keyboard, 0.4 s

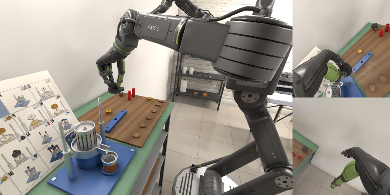R 50 1 1094, 0 100 0, -93 0 37, 96, tips 15 -12 123, 21 106 124, 4 106 125, -13 107 122, -28 104 102. L -111 188 539, 0 100 0, 85 0 -53, 18, tips 15 -28 124, 24 -61 126, 6 -61 125, -10 -43 56, -22 -42 51. Base. Camera 416, 2 41 91, 100 -4 0

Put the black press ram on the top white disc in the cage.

L> a33 r42 s80 q3 l1 x15
